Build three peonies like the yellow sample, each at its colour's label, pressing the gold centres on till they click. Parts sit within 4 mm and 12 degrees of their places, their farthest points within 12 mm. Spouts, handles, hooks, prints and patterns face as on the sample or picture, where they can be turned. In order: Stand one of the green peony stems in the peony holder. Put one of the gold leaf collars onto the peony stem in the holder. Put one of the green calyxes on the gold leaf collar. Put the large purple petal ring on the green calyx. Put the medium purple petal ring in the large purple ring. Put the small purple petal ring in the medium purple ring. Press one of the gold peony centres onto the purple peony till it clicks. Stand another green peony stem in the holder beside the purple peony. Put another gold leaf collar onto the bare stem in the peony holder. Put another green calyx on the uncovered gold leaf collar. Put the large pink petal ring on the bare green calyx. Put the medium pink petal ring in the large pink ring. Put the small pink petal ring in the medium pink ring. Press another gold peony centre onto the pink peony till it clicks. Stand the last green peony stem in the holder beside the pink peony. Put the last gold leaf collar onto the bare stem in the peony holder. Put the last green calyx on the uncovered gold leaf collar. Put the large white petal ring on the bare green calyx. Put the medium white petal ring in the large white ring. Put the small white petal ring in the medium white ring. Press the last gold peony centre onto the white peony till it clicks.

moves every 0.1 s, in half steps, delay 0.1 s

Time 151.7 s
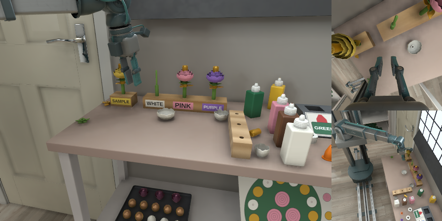C522 R471541415514597517579500439022e443486389

R389518576506548495500
R402534583503550497500
R415548582501548502500
R432558571500542503500
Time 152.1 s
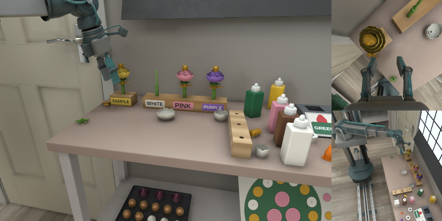C522 R451543427522596515558499419060e420490401

R453562552500530503500
R471554531
R486540515500508500500
R494522505
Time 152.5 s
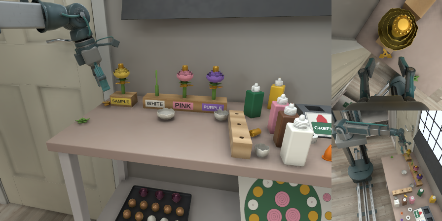C522 R443552435524597511545500411060e415497409

R498510501
hold
hold
hold
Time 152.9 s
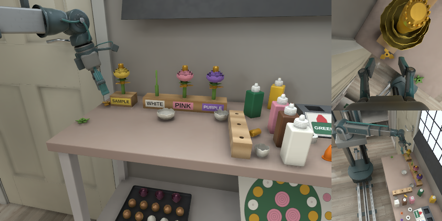C522 R443554435524596511544500410060e414498409

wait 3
R500518500
R500538497
R500556497
R502562499
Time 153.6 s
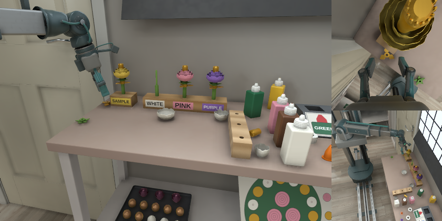C522 R443557435524597511544500410060e414502409

R500550500
R500534500
hold
hold
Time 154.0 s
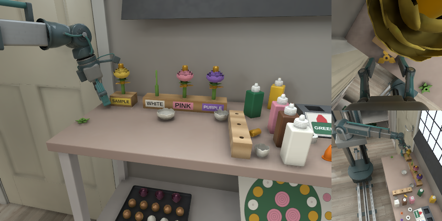C522 R443565435524597511544500410060e414508409

hold
hold
R500500500500500500478
hold
hold
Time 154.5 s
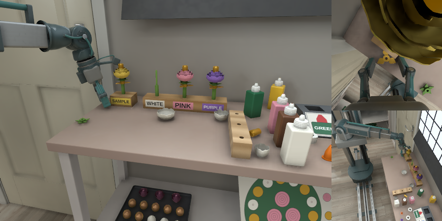C522 R443566435524596511544500410058e414508409

hold
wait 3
R497500500
R494500500
R490500501
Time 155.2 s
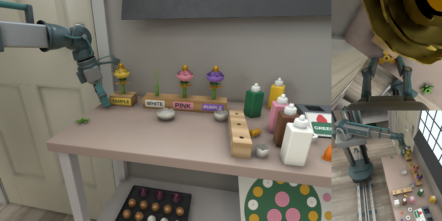C522 R443565435524596511544500410049e414508409

R487500501
R483500502500500503500
R480500502
R477500501
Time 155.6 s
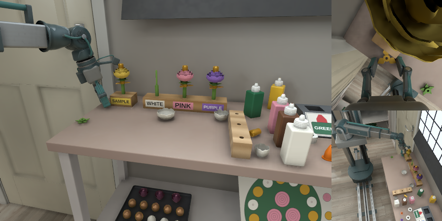C522 R443566435525596511544499410049e414508409

R476500503
hold
hold
hold
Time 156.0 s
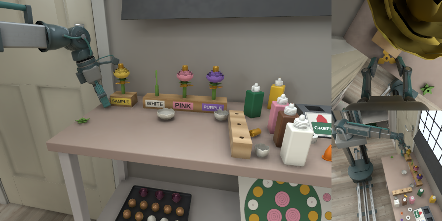C522 R443566435525596511544499410049e413508409

hold
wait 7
R473500502
R470500505
hold
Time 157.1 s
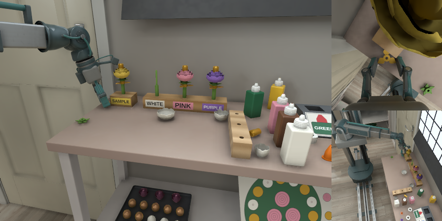C522 R443566435526596511544499410050e413508409

R467498505
hold
hold
hold
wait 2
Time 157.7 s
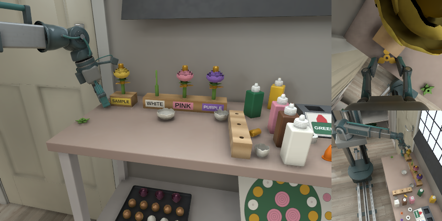C522 R442566435526596511545498410050e412508409

hold
hold
hold
hold
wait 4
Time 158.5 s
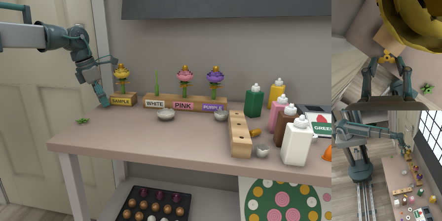C522 R442566435526596511544498410049e412508409

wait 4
R469498504
R467498505
hold
hold
hold
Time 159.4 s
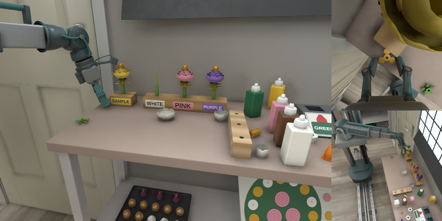C522 R442566436526596511545498411049e412508409

hold
hold
hold
hold
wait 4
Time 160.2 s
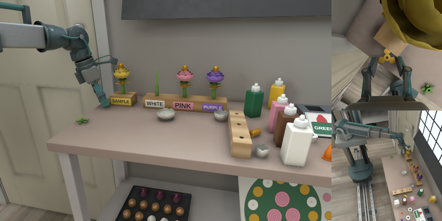C522 R442566436526596511545498410049e412508409

hold
hold
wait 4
R470498499
R470498497
